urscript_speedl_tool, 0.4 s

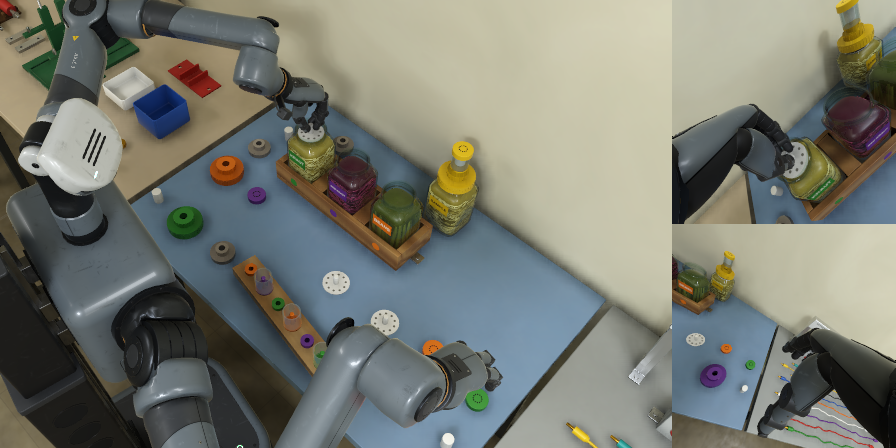R 157 877 363, 0 100 0, 81 0 59, 96, tips 17 -13 122, 29 106 123, 6 107 125, -18 107 121. L -39 1028 1013, 2 100 3, -81 3 -59, 3, tips 17 -37 123, 24 -56 124, 6 -57 124, -13 -42 57. Base. Camera 1207, 1 81 59, 100 -1 0

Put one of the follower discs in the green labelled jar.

speedl(in_tool([0.000, 0.000, 0.000, 0.00, 0.00, 0.00]), a=5) # right
rq_move(0) # right
set_thumb([0.000, 0.000, 0.000]) # right
set_index([0.000, 0.000, 0.000]) # right
set_middle([0.000, 0.000, 0.000]) # right
set_ring([0.000, 0.000, 0.000]) # right
speedl(in_tool([-0.001, 0.001, 0.022, 0.00, 0.00, 0.00]), a=5) # left
rq_move(254) # left
set_thumb([-0.001, 0.012, 0.005]) # left
set_index([0.000, -0.005, 0.002]) # left
set_middle([0.000, -0.004, 0.003]) # left
set_ring([0.000, -0.003, -0.002]) # left
set_base([0.000, 0.000, 0.000])
